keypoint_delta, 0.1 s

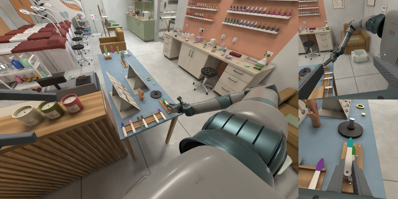R 186 700 601, -34 62 70, 90 1 43, 18. L -269 204 148, 89 35 29, 34 -10 -93, 128. Base. Camera 780, 0 72 69, 100 0 0

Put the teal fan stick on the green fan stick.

R511508511507500503497500497 L500500500500500500500500500 B500500500
